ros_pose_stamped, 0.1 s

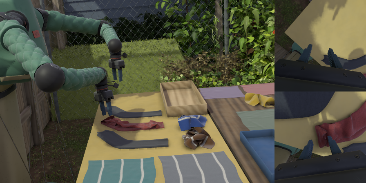R 529 -206 47, 12 -12 -99, 70 -69 17, 46. L 560 170 142, 0 1 -100, 64 -77 -1, 50. Base. Camera 821 -2072 679, -6 96 -27, 100 4 -8
right_pose: {position: {x: 0.5291, y: -0.2057, z: 0.0470}, orientation: {x: 0.919, y: 0.385, z: 0.030, w: 0.079}}
right_gripper: {position: 0.0461}
left_pose: {position: {x: 0.5604, y: 0.1695, z: 0.1418}, orientation: {x: -0.940, y: -0.342, z: 0.001, w: 0.005}}
left_gripper: {position: 0.0501}
base: {forward: 0.0000, left: 0.0000, turn_left: 0.000}

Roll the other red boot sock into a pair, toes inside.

right_pose: {position: {x: 0.5300, y: -0.2072, z: 0.0353}, orientation: {x: 0.920, y: 0.381, z: 0.033, w: 0.081}}
left_pose: {position: {x: 0.5604, y: 0.1693, z: 0.1418}, orientation: {x: -0.940, y: -0.342, z: 0.001, w: 0.005}}
